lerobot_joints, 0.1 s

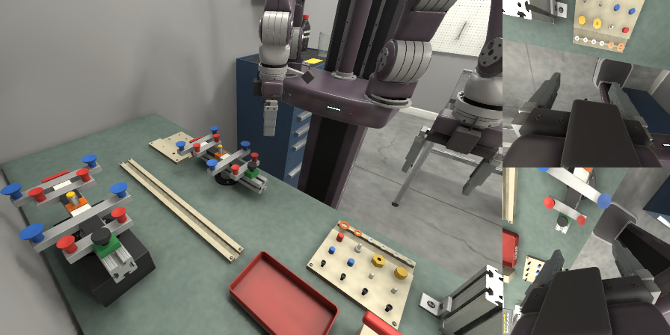R joints -29 8 30 103 0 39 80, 362 -23 214, 0 0 -100, -78 -63 0, 94. L joints 35 5 27 112 0 36 -34, 320 371 219, 0 1 -100, 0 -100 -1, 94. Torso joints 741. Base. Camera 837 317 501, -61 -51 -61, -66 75 3
{"right_j1.pos": -28.7, "right_j2.pos": 7.6, "right_j3.pos": 30.2, "right_j4.pos": 103.0, "right_j5.pos": 0.0, "right_j6.pos": 39.4, "right_j7.pos": 79.9, "right_grip.pos": 100, "left_j1.pos": 34.8, "left_j2.pos": 4.7, "left_j3.pos": 26.9, "left_j4.pos": 111.8, "left_j5.pos": -0.4, "left_j6.pos": 36.2, "left_j7.pos": -34.5, "left_grip.pos": 100, "t1.pos": 741.0, "forward.pos": 0.0, "left.pos": 0.0, "turn_left.pos": 0.0}

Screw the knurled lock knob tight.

{"done": true}
